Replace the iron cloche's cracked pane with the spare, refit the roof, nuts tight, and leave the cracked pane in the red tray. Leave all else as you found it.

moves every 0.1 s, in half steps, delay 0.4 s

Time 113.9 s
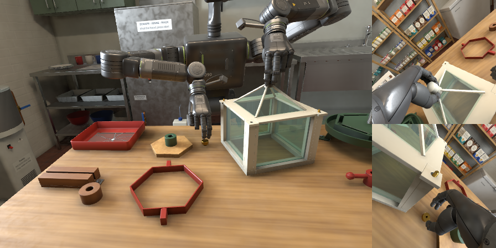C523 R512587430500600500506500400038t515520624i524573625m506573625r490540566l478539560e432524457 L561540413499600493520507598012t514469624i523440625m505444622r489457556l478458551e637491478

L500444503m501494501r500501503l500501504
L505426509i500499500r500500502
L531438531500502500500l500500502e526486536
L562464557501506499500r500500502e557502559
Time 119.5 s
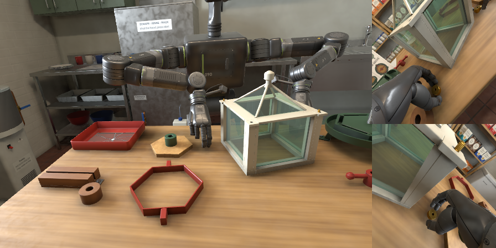C523 R512596430500600500506500400031t515524624i524571625m506570625r490540566l478539560e433530457 L601596448500600500537500593032t515477625i523431626m506430626r490459565l479461559e669527519

Rt500499500i500496500m500500499 Lt500498499i500502499m500502499
Ri500495500m500500499 Lt500492497i500504498m500504498
Rt500506499i500499500m500497499 Lt501484495i499506498m500506497r500500497l500500497
Rt501514497i499498499m500494499r500500498l500501498 Lt502480494i499508497m499508496
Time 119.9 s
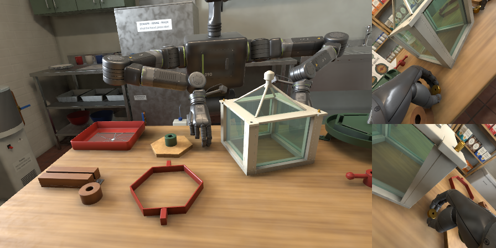C523 R512596430500600500506500400022t515528625i524566625m506565626r490540566l478539560e433530457 L601596448500600500537500593022t515473625i524436626m506436626r490459565l479461559e669527519

Rr500500497l501500497 Lt502482495r500500497l501500497
Rt501513496i499495498m500493497l501501497 L499494501i498509497r500500497l501499498
R499494501t501513496m500492497r500500497l501501497 L499486501m500508497l501499498
R499490501r500500497 L499474501500498500500r500499497l500500498
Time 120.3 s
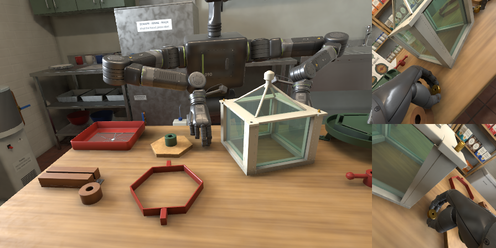C523 R512596430500600500506500400021t515528625i524564626m506564625r490540566l478539559e433530457 L601596448500600500537500593020t515471624i524437625m507437625r490459564l479461558e669527518

R499480501500498500500r500500497l500500498 L499456501500486500500r500499497l500500498
R500474503500494500500r500500497l500500498 L499444501500474500500
R500466503500490500500 L497434503500466500500r500499497l500499498
R499460501500486500500r500501497l500501498 L499430501500462500500e496474481
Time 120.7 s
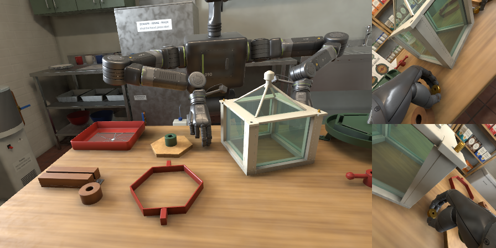C523 R512596430500600500506500400019t515530624i524564625m507564625r490540562l479540556e433530457 L601595448500600500537500593019t516471624i523437625m506438625r490459560l479460555e669527519

R499454501500482500500 L497426500500460500500
R497450503500480500500 L497426500500460500500t501483495r500499499l500499499
R499446501499478499500r499501499l500501499 L497428503501462499500
R499446501499478499500 L497428503501462499500
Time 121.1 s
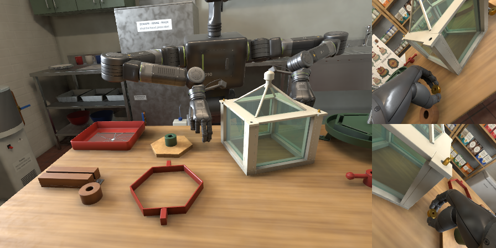C523 R512591430500600500511500401019t515530624i524564625m507564625r490540559l479540553e432527457 L601584448500600500520500598019t516471624i523437625m506437625r490458557l478459552e669525519

R499446501500478500500 L497430500500460500500
R499448501500478500500t501512497r500501499 L496434496500460500500
R499448501500478500500e484470521 L497440491501460499500e475446458
R499448501500480500500 L496444487501462499500e470446456
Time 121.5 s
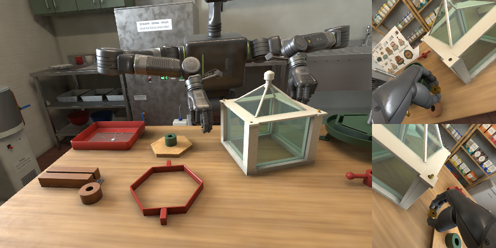C523 R512581430500600500524500403019t515530624i524564625m507564625r490542557l478542552e428522461 L601570448500600500493500600019t515471624i523437625m506437625r490457556l478458551e668519514

R499448501500480500500 L494448481499462499500e466448455
R500448503500478500500 L492452477499462499500e465454453
R501450501500478500500 L491460470500460500500e459456450
R503450503501478499500 L491466464500460500500e458458452
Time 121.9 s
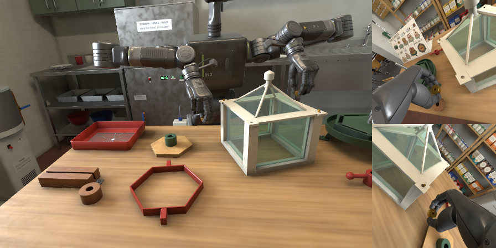C523 R512571430500600500539500408019t516530625i524564625m507564625r490542556l478542551e424517464 L600557447500600500466500594019t515471624i523437625m506437625r490457556l478458551e664510506

R506456503501478499500 L490472460500460500500
R508458503499478499500 L490478454500460500500
R511462503500478500500 L488486449500462500500
R513464505500478500500 L486492444500462500500e441468451
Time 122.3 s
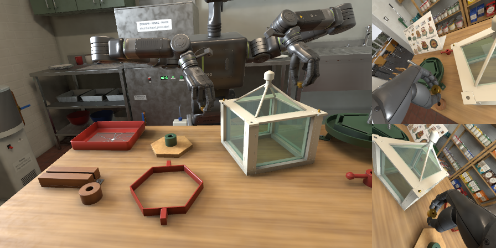C523 R512561430500600500552500414019t516530625i524564625m507564625r490543556l478542551e422512468 L599549442500600500442500581019t515471624i523437625m506437625r490457556l478458551e657501498

R518466505500478500500 L488496440500462500500e432462454
R520470506500480500500 L488496437499460499500e432470454
R522474506500480500500 L487498436499460499500e427472454
R527480508500478500500 L487502436500460500500t500483495e425482452
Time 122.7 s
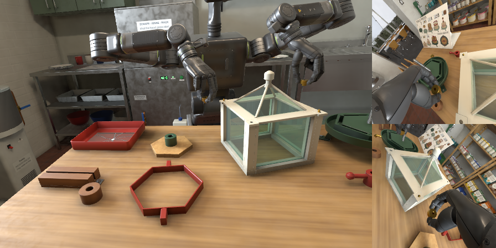C523 R514553431500600500564500424019t516530625i524564625m507564625r490543556l478542551e421510469 L597545432500600500422500563019t515471624i523437625m506437625r490457556l478458551e648494487

R531482507499478499500m499492497 L485500434500462500500e428494452
R534488507500478500500 L487504436500462500500e430510448
R535494508500480500500 L487502433497462500500
R535496508500484500500 L488502434497462500500
